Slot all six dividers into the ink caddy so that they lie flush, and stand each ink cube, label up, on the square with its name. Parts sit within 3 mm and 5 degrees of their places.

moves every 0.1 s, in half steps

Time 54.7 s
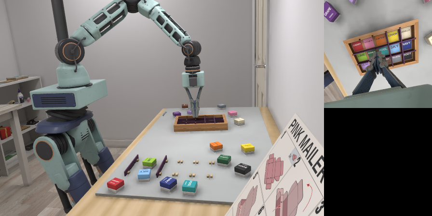C515 R527585547500600499599499486000e467458576

hold
hold
R495486488500500500514
R489474472
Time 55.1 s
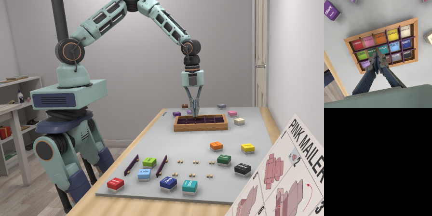C515 R526583545501600499599499487004e467456576

R480474445502502500500
R473480425
R464490406500504502500
R460496396500504502500
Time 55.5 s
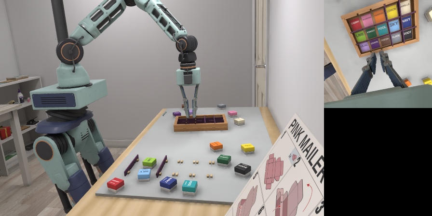C515 R519579527500600500599500484014e466451567

R459498388500504500500e510492442
R459500388500504500500
R457500388
R457500390500504502500
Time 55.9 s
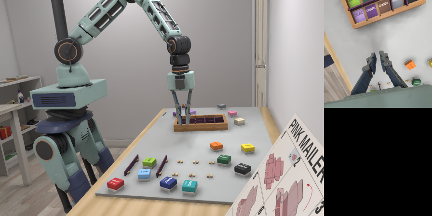C515 R510579503501600500598500482014e468450553

R457500390
R457502388500504500500
R459502390500504500500
R459500388498504500500
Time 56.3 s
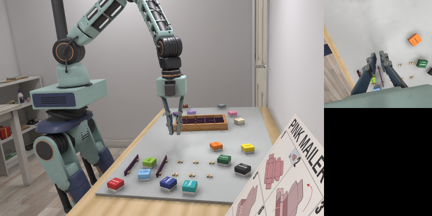C515 R501579478500600501598500479014e469451537

R459504390498504500500e505522434
R459508392500504500500
R460518396
R464526408500502502500
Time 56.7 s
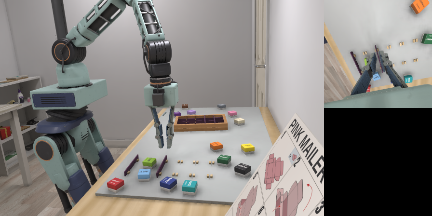C515 R492582455500600501597500477014e469457521

R475534435498502500500
R487534465498502500500
R495520486
hold
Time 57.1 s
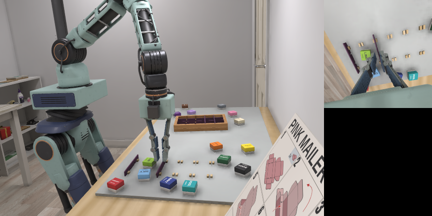C515 R490588448499600501597501476014e470463512

hold
hold
R504514500
R506528500498500498500
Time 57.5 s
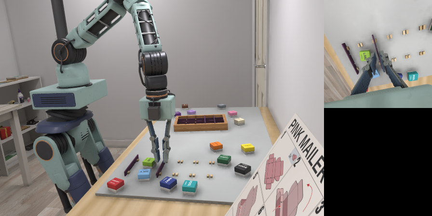C515 R490590448500600500597500475014e470463512

R504530500
R500522502
R498514502
R498508502
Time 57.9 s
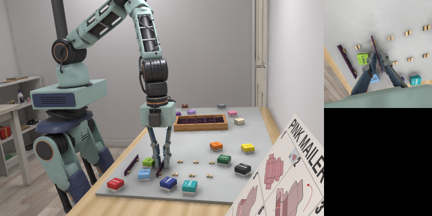C515 R490594448500600500597500475014e471466511

R498502500
hold
R500500500500500500486
hold
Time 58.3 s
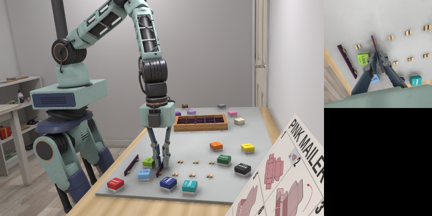C515 R490594448500600500597500476006e471466511

hold
hold
hold
hold
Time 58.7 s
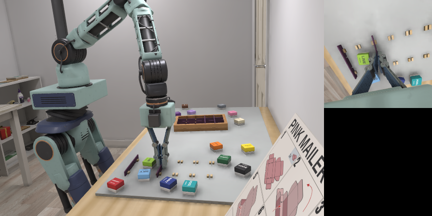C515 R490594448500600500597500476002e471466511

hold
hold
R500486500
R502470506
R511458526
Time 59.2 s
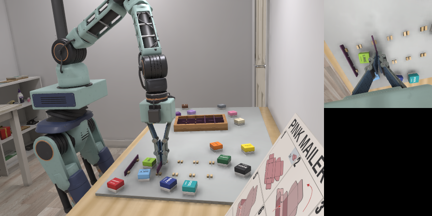C515 R491590449501600500597499476002e470464512

R518456553500498500500
R531462579500496502500e501464570
R538474600e505472580
R543486610500496502500e505476580
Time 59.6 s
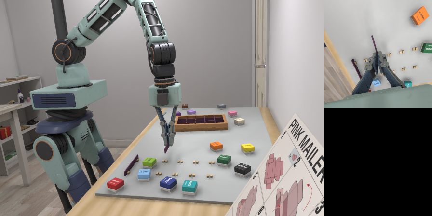C515 R498583468500600499597500478002e470456526

R543496612502496500500e503482576
R543500614502496500500
R543500614502496500500
R543500614
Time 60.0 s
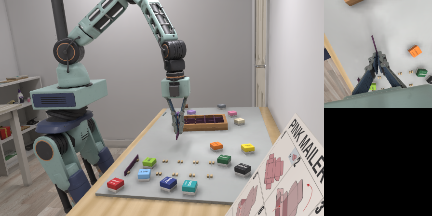C515 R507582494500600500598500481002e470452543

R543502614500496500500
R543500614500496500500
R543500614502496500500
R543500616502496500500
